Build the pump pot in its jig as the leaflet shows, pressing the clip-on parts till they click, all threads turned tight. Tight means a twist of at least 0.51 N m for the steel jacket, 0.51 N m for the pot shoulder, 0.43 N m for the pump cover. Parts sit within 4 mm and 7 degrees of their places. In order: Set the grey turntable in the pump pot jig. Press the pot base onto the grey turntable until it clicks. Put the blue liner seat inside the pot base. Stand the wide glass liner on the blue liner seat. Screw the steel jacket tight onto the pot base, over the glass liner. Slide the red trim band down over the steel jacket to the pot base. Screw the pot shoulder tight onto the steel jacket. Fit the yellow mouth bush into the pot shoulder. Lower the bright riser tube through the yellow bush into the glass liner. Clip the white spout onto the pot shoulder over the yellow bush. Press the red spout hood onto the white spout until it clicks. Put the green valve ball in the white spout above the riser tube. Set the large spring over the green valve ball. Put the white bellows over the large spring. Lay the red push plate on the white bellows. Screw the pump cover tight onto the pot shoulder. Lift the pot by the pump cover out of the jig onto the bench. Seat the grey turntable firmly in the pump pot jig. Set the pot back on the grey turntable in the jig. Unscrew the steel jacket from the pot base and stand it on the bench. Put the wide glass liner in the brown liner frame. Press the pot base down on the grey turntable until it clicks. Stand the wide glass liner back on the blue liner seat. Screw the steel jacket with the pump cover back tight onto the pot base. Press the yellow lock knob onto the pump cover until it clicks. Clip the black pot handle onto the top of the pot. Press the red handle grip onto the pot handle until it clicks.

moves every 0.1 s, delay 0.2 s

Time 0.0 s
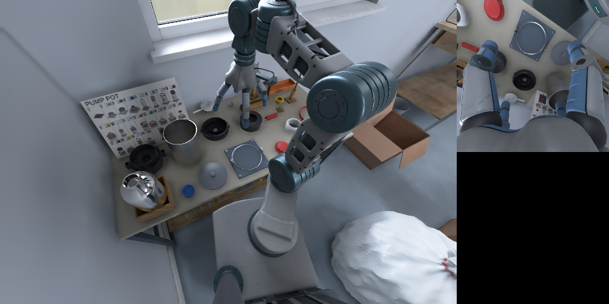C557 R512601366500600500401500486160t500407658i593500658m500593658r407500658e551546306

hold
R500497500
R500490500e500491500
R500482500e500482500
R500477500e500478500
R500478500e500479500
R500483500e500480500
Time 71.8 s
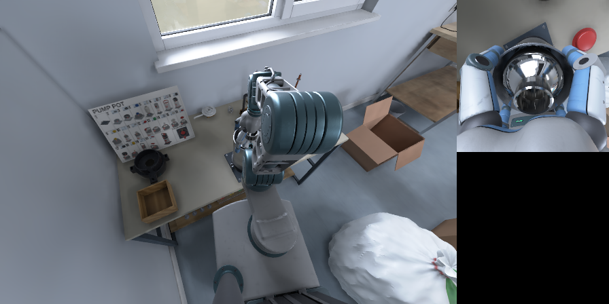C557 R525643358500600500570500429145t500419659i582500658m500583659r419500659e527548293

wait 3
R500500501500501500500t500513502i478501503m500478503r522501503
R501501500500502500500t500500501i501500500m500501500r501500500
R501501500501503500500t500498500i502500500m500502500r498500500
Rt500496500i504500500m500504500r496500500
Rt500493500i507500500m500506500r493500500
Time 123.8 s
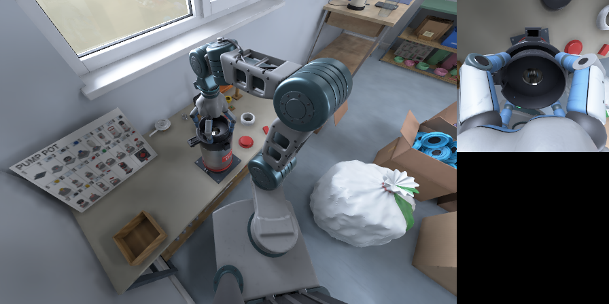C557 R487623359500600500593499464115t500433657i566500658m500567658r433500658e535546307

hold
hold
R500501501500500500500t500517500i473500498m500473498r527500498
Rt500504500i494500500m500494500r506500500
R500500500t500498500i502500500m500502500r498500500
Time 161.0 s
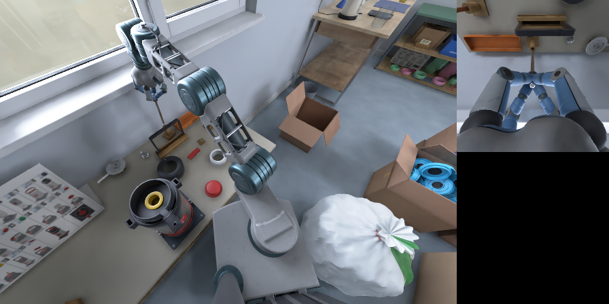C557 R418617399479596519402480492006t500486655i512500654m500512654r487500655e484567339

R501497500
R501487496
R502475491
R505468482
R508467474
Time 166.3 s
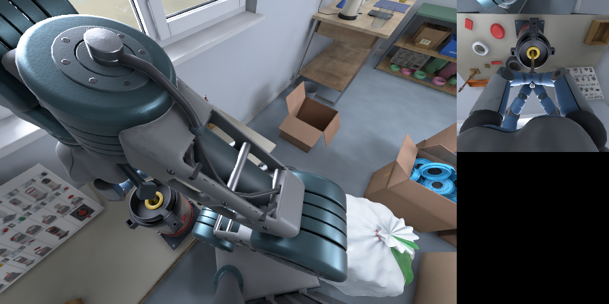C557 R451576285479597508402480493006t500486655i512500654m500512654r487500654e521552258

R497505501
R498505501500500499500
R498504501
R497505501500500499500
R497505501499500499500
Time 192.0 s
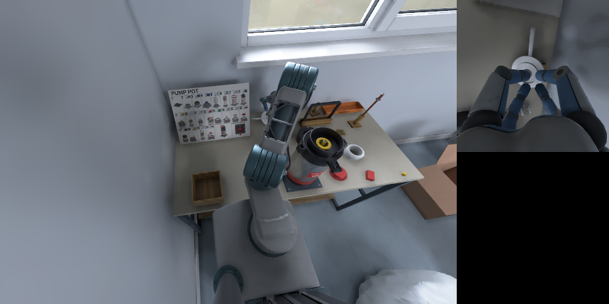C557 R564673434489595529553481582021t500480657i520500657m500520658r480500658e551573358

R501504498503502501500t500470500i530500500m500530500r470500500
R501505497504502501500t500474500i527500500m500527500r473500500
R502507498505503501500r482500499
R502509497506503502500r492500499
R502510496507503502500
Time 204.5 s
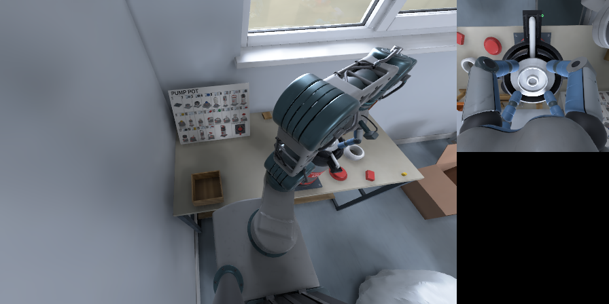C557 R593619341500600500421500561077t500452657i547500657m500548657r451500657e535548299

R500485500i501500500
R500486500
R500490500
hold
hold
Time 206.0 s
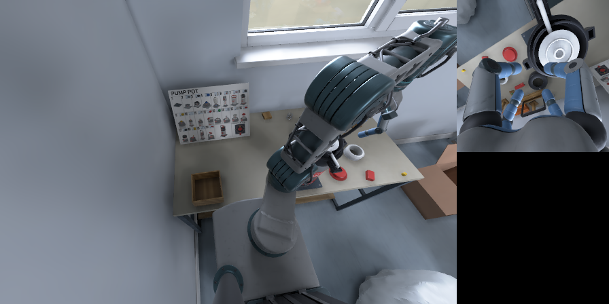C557 R616610348499600499472500596059t500460657i539500657m500538657r461500657e557546312

R542525506501545499500
R542525503501545499500
R543525500500545499500
R543525497500545499500
R543524494501545499500
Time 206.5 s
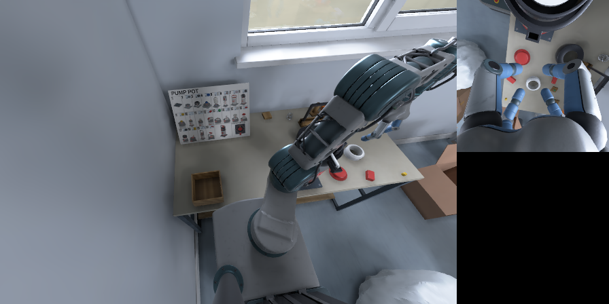C557 R638623352499600499552501585061t500459658i539500657m500539657r461500657e577552320

R542524491501545499500i501500500
R541524488500545499500
R540525486500545499500
R539526485501544499500
R537528484501544499500
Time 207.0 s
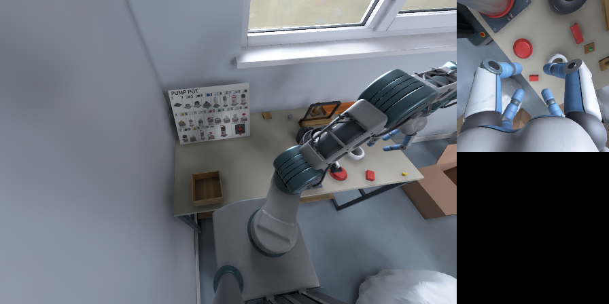C557 R660636348499600499598501518062t500459658i540500657m500540657r460500657e596563321

R534531485500545499500
R531535487500545499500
R527539489500544499500
R522544490500542499500
R517547492500539499500
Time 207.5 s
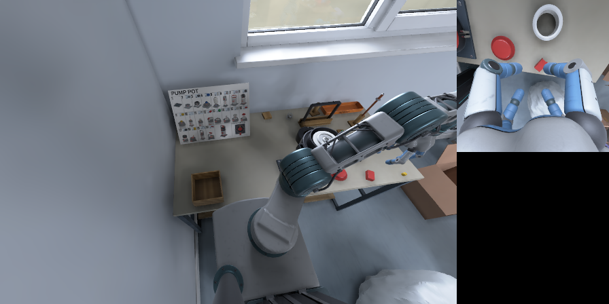C557 R679653340499600500580500440062t500459658i541500657m500540657r460500657e613576319

R511545496501528499500
R507541497501517499500
R503532498500508499500
R501524500500503499500
R500513501
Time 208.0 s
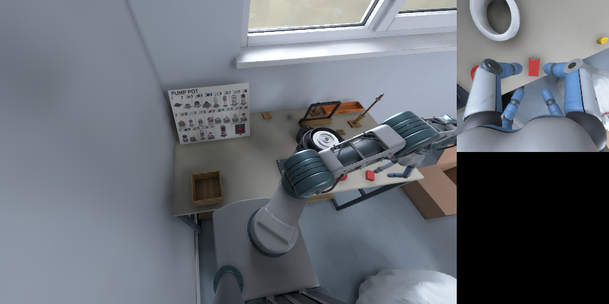C557 R685676337499600500539500408062t500459658i541500657m500540657r460500657e620589318

hold
hold
hold
R499512500
R499524499
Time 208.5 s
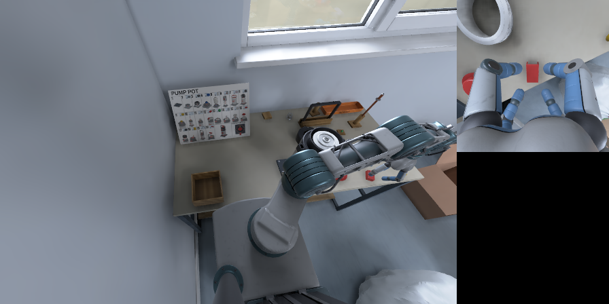C557 R686680337500600500538500407062t500459658i541500657m500540657r460500657e620590319

R499527499
R500521500e502515502
R500512500
hold
hold
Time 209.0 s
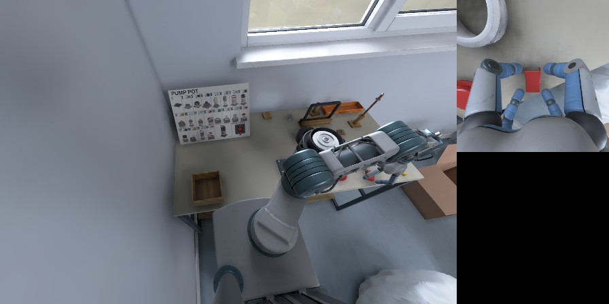C557 R685691337500600500538500407062t500459658i541500657m500540657r460500657e622597319

hold
Rt500507500i494500500m500494500r506500500
Rt500513500i488500500m500488500r512500500
Rt500513500m500488500
Rt500513500i488500500m500488500r512500500
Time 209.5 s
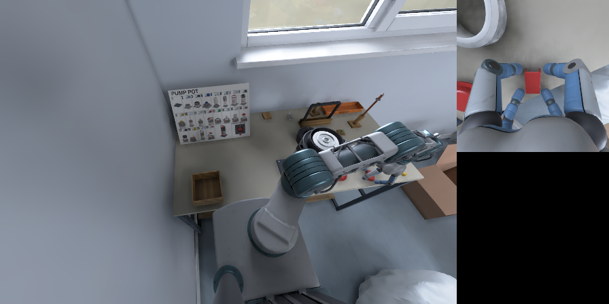C557 R685692337500600500538500407052t500465658i536500657m500536658r464500657e622597319

Rt500504498i495500498m500494498r505500498
Rt500511494i483500492m500483492r517500492
Rt500518490i472500486m500472485r527500486
Rt500520490i470500485m500470484r529500485
hold
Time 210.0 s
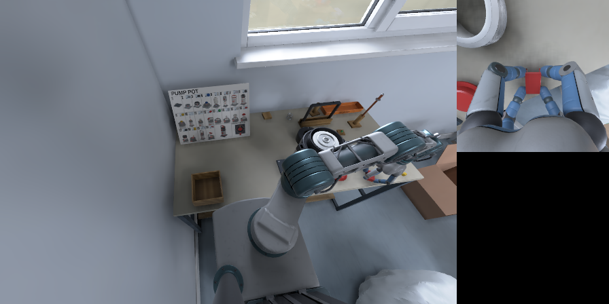C557 R685692337500600500538500407041t500471657i531500657m500531657r470500657e622597319

hold
R499486499t500518492
R497472498500499500500
R490460495500498500500
R484457490500497500500
R477457485500495500500
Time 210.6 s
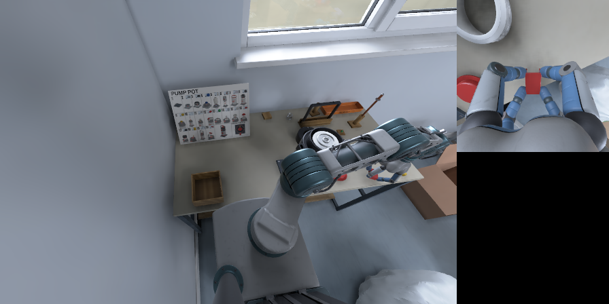C557 R683681335500600500539500408041t500471657i531500657m500531657r470500657e618589319

R472460482499494501500
R469464480499493501500
R467467478500493501500
R465468477500493501500
R463469478499492501500
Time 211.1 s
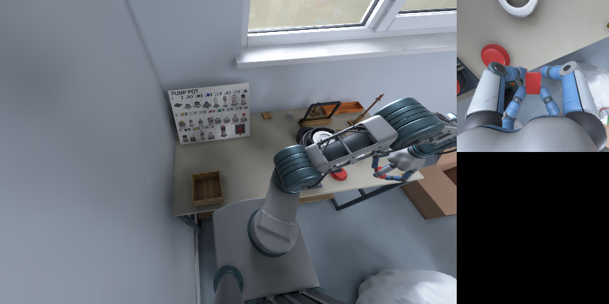C557 R669661326501600501549500413041t500471657i531500657m500531657r470500657e602570314

R462470480499492501500
R461470482499493501500
R460470485499493501500
R460470488500493501500
R459470491500493502500
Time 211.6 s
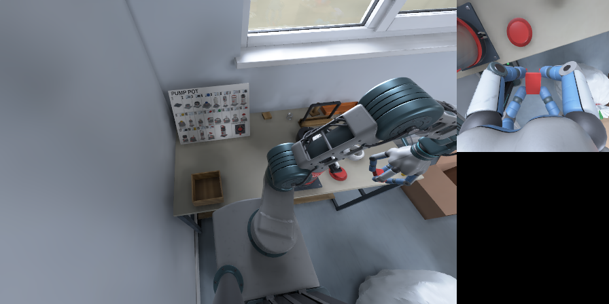C557 R649644316501600500561499421041t500471657i531500657m500531657r470500657e580555311

R458469494499492502500
R457470498499492501500
R457470501500493501500
R457470503500493501500
R458471505499493501500
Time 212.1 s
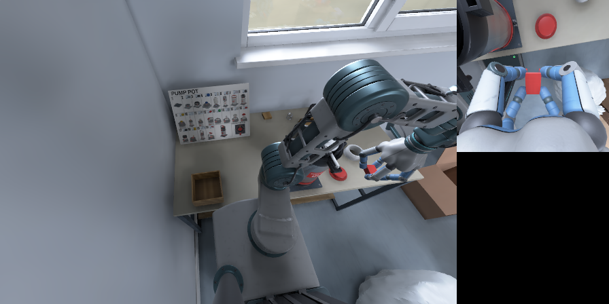C557 R626628313501600501571500430041t500471657i531500657m500531657r470500657e555547310

R457472507499493501500
R456474507500494501500
R459480506500495502500
R464488506
R476501504
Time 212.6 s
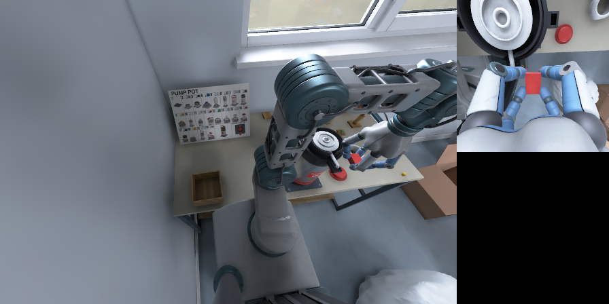C557 R603614317501600500579500438041t500471657i531500657m500531657r470500657e531546309

R487510502
R495509501
R499503501500499500500
hold
R500500500t500517492i471501485m501471484r527501486
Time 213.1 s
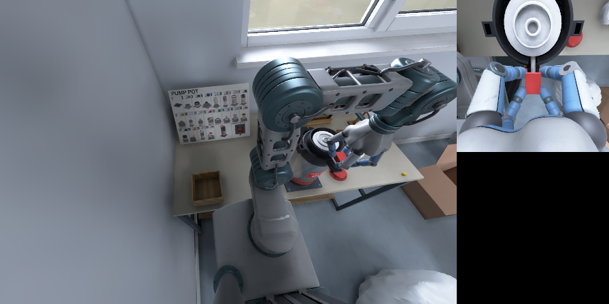C557 R596616318500600500579500439041t500471657i531500657m500531657r470500657e525546308

hold
R500501499
R500502498i471501485m501471485r527501486
R501504499
R500505500
R500505500
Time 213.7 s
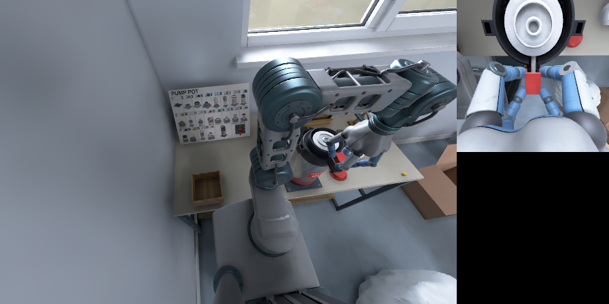C557 R596617317500600500580500440041t500471657i531500657m500530657r470500657e525546308

R500505500
R500506500m501471485r527501486
R500506500m501471485r527501486
R500505500i471501485m501471485r527501486
R500505500t500517493i471501485m501471485r527501486
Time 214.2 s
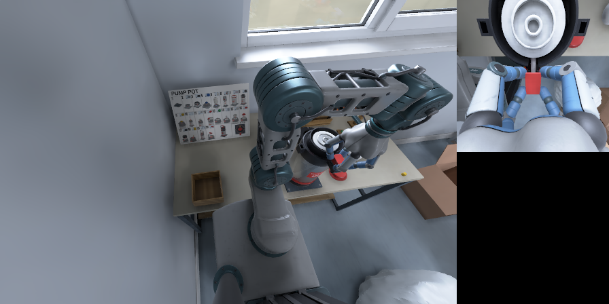C557 R596621317500600500580500440041t500471657i531500657m500530657r470500657e525546308

R500506500i471501485m501471485r527501486
R500506500i471501485m501471485r527501486
R500505500i471501485m501471485r527501486
R500505500i471501485m501471485r527501486
Ri471501486m501471485r527501486
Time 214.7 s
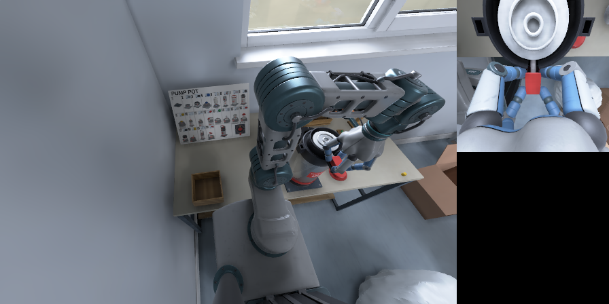C557 R596623318500600500580500440041t500471657i531500657m500530657r470500657e526546308

R500500500i472501486m501471485r527501486
Ri471501486m502471485r527501486
Ri471501485m502471485r527501486
Ri471501485m502471485r527501486
Ri471501485m502471485r527501486
Ri471501486m502471485r527501486
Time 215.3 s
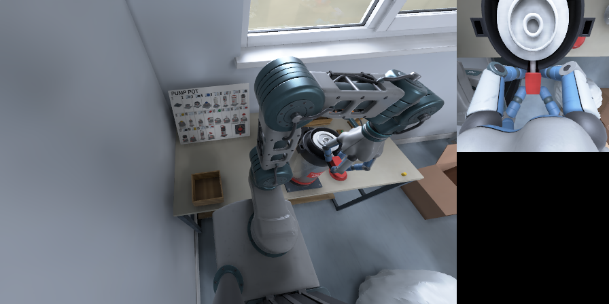C557 R596624318500600500580500439041t500471657i531500657m500530657r470500657e526546308

Ri471501485m502471485r527501486
R499503501i471501485m502471485r527501486
R499505502i471501485m502471485r527501486
R499507503i471501485m502471485r527501486
R499508504i471501485m502471485r527501486
R499510504t500518491i472500486
R499511504499499501500
hold
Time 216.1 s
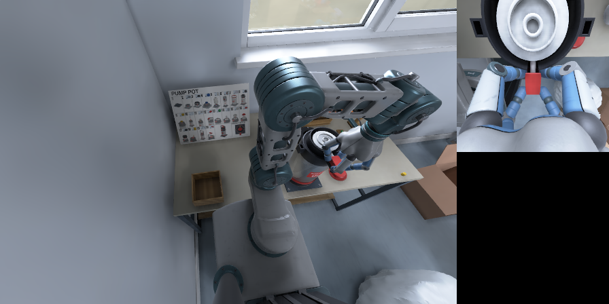C557 R597624319501600501579500439040t500471656i531500656m500530657r470500656e526546309

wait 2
R499509503
R499506502
R499503501
R500501500
R500500499
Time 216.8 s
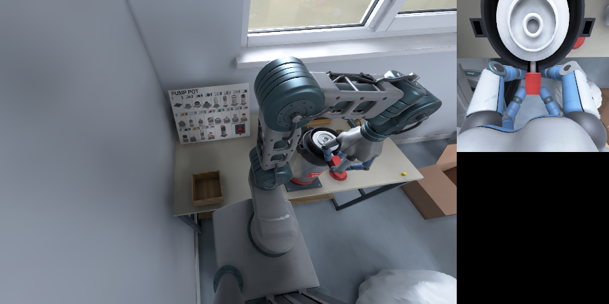C557 R596624318500600501580500439040t500471656i531500656m500530657r470500656e526546308

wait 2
Rt500513495i480500491m500480491r520500491
Rt500504499i494500498m500494498r506500498
R500499499t500499500i501500500m500501500r499500500
Rt500497500i503500500m500502500r497500500
Ri502500500m500502500
hold
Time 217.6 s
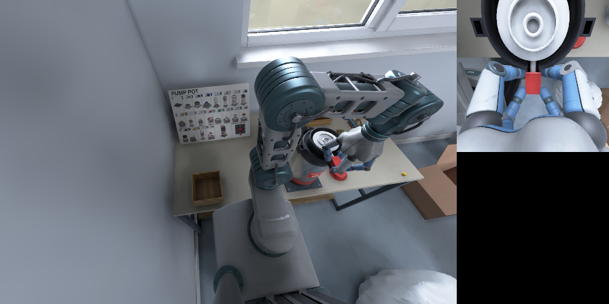C557 R596624317500600500580500440045t500468657i533500657m500532657r468500657e526546308

R500498500
R500488498
R500478497t500501499
R500476498i499500499m500499499
R500482500t500499500i499500500m500501500r499500500
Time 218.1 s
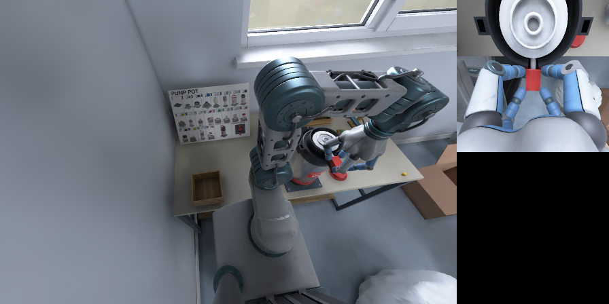C557 R596619317500600500580500440047t500467656i535500657m500534657r467500656e525546308

R500491500t500497501i501500500m500502500
R500497500i502500501r498500501
Rt500498501m500502501
hold
R500497500t500503501i496500501m500496501r503500501
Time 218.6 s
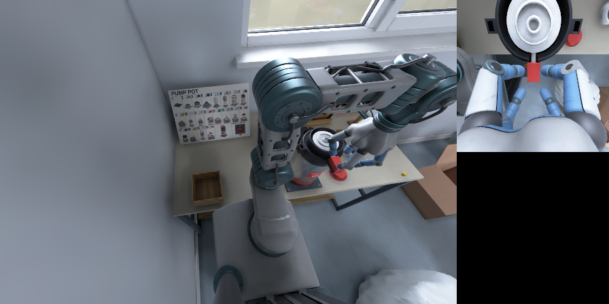C557 R596614317500600500580500440051t500465657i535500657m500535657r465500657e525547308

R500484500t500502500i496500499m500495499r505500499
R500475500t500509497i485500495m500485495r515500495
R500482500t500504499i494500498m500494498r506500498
Rt500510497i486500495m500486495r514500495
Rt500500501i499500500m500499500r501500500
Rt500496502i507500503m500507503r493500503
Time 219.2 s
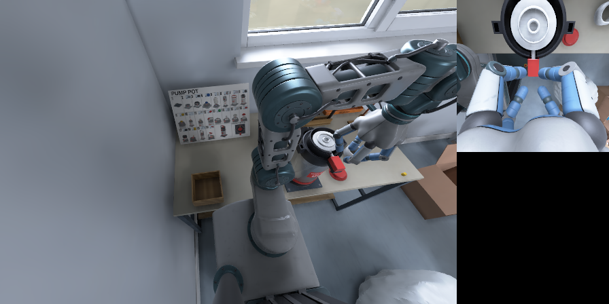C557 R596606317500600500580500440035t500472656i526500655m500525655r475500655e525547308

B499500500
B492500500
B481500500
B469500500
B458500501
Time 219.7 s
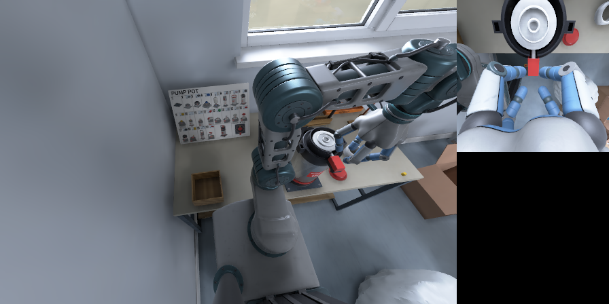C557 R596606316500600500580500440043t500469657i531500657m500531657r469500657e525547306

B448500501
B442500501
B439500500
B438500500
B440500500
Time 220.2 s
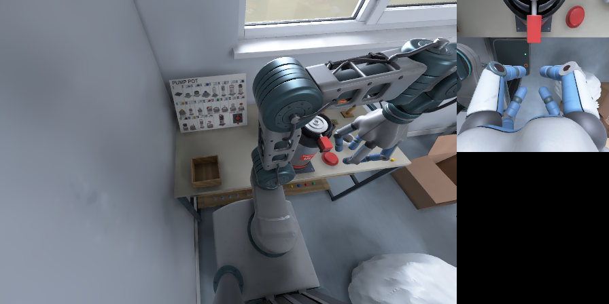C557 R596606317500600500580500440044t500469658i531500657m500531658r469500657e526547305

B445500501
B452500501
R500500501 B461500500
B473500500
B486500500
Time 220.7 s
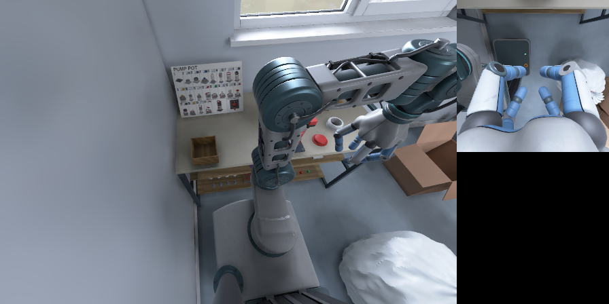C557 R596606317500600500580500440044t500469658i531500657m500531658r469500657e525547307

B496500498
B501500493
B503500485
B503500476
B504500468
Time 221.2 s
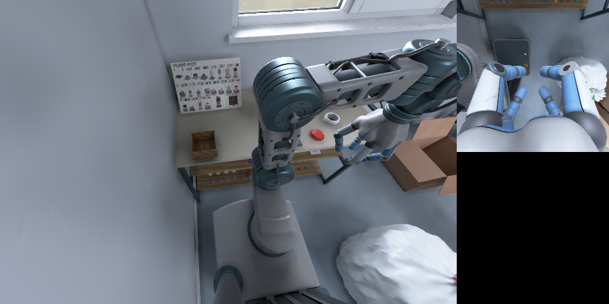C557 R596606317500600500580500440044t500469658i531500657m500531658r469500657e526547308

B506500461
R501500500 B507500454
B507500448
B508500442
B509499437
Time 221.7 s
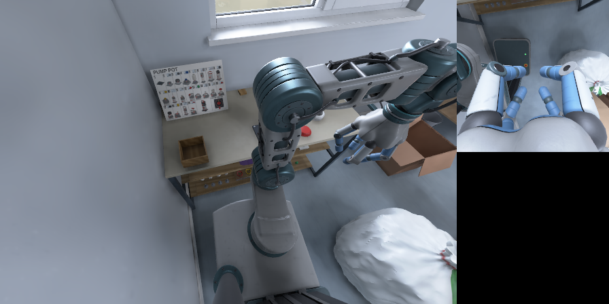C557 R597606317500600500580500440044t500469658i531500657m500531658r469500657e527547308

B510499432
B510499429
B510499425
R500500499 B511499422
B511499420
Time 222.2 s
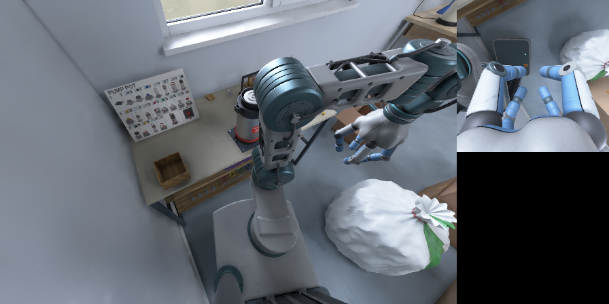C557 R597606317500600500580500440044t500469658i531500657m500531658r469500657e527547309

B511499419
B511499418
B512499418
B511499420
B511499422
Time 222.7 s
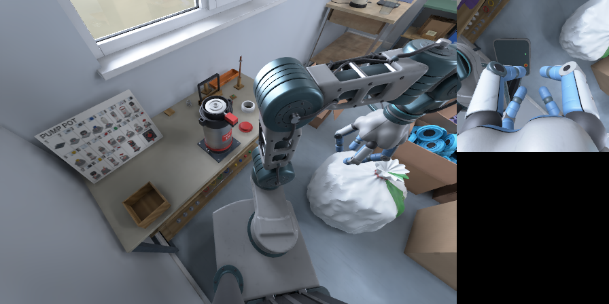C557 R597606316500600500580500440044t500469658i531500657m500531658r469500657e527547309

B511499425
B510499428
B509499432
B509499437
B508499442
